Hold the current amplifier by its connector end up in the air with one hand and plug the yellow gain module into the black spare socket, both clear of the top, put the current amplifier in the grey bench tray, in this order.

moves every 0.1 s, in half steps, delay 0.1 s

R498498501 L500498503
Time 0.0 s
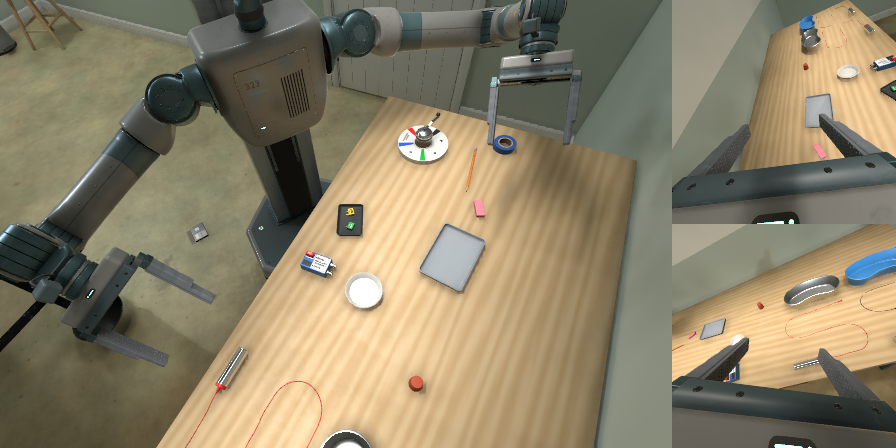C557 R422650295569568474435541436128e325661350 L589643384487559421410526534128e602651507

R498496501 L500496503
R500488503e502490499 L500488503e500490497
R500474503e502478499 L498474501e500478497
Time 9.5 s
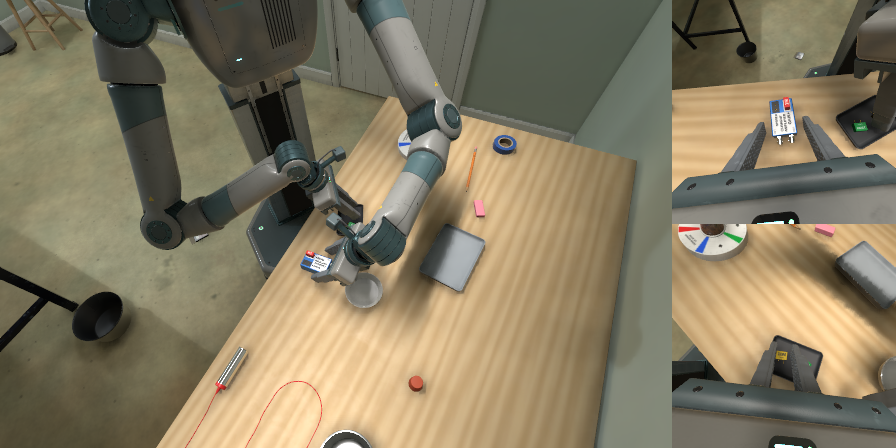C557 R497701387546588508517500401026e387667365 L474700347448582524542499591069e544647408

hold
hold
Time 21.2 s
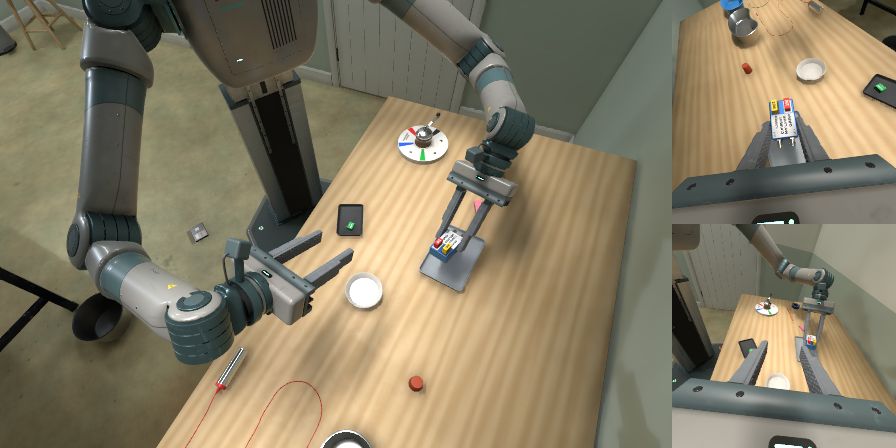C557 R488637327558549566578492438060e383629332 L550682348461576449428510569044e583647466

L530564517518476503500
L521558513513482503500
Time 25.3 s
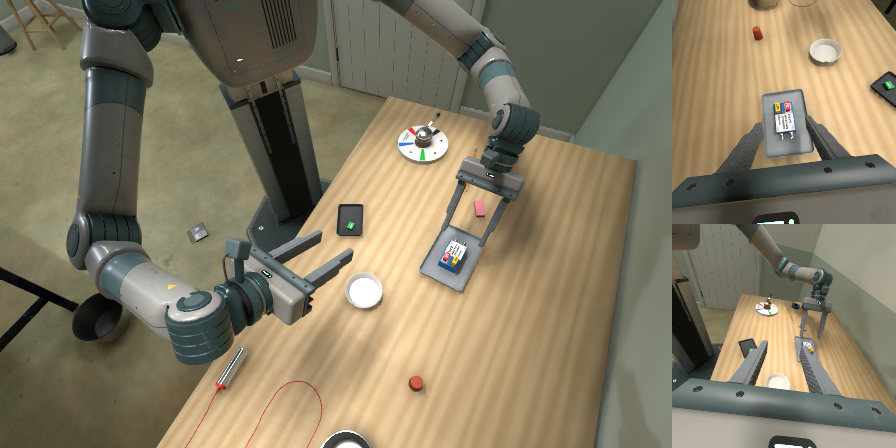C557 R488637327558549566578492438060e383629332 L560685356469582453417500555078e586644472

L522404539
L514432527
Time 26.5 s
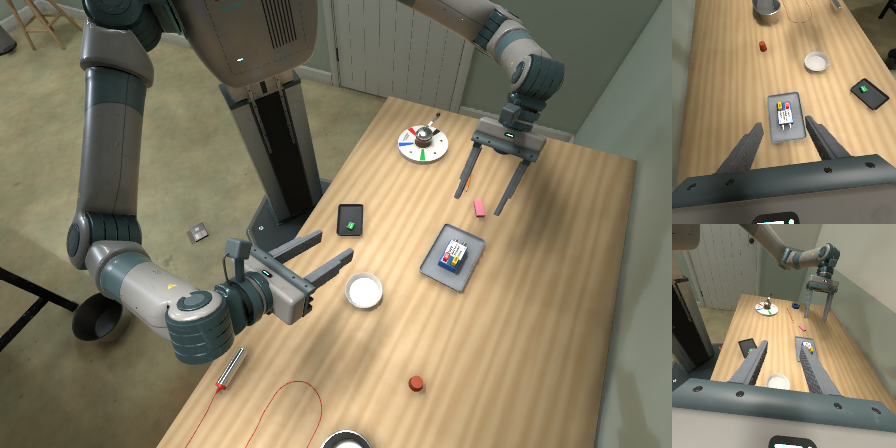C557 R488637327557549566578492438060e383629332 L564667363468582453417500556078e592635476

hold
hold
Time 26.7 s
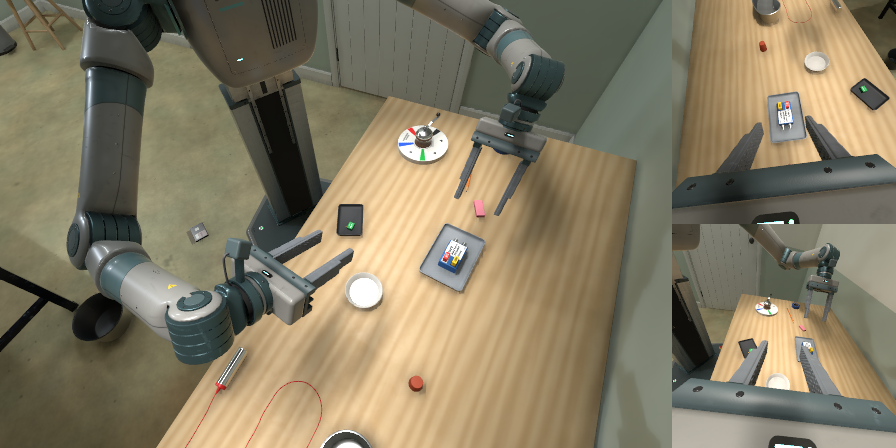C557 R488637327557549566578492438060e383629332 L564667363468582453417500556078e592635476

done
